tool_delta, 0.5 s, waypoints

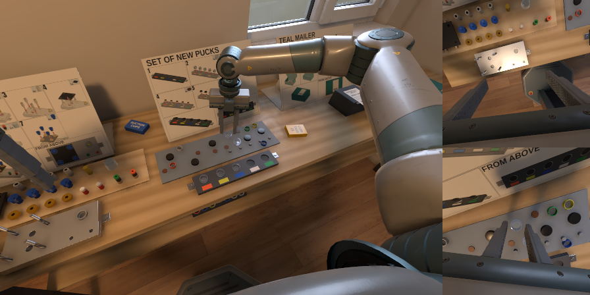R 27 507 523, 0 100 -1, 100 0 -5, 38. L -380 297 154, 0 100 0, 96 0 30, 128. Camera 1312, 0 76 65, 100 0 0

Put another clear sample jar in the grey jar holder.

R500500519500501500500 L500500500
